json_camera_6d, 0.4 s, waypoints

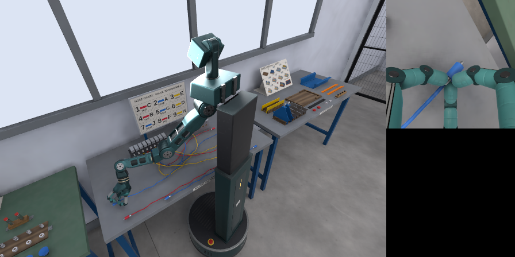R -452 436 1114, -44 83 35, -77 -54 34, 7, tips 0 -14 136, 10 6 134, -9 5 137. Base. Camera 1030, -8 -78 -62
{"arm": {"position": [-0.452, 0.436, 1.114], "rotation": [-0.468, 0.118, -0.876, -0.768, -0.545, 0.337], "gripper": 0.007, "thumb": [0.000, -0.014, 0.136], "index": [0.010, 0.006, 0.134], "middle": [-0.009, 0.005, 0.137]}, "base": [0.000, 0.000, 0.000]}

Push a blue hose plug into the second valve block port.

{"arm": {"position": [-0.429, 0.379, 1.151], "rotation": [-0.685, -0.003, -0.729, -0.517, -0.703, 0.488], "gripper": 0.000, "thumb": [0.000, -0.010, 0.134], "index": [0.008, 0.005, 0.133], "middle": [-0.003, 0.002, 0.133]}, "base": [0.000, 0.000, 0.000]}
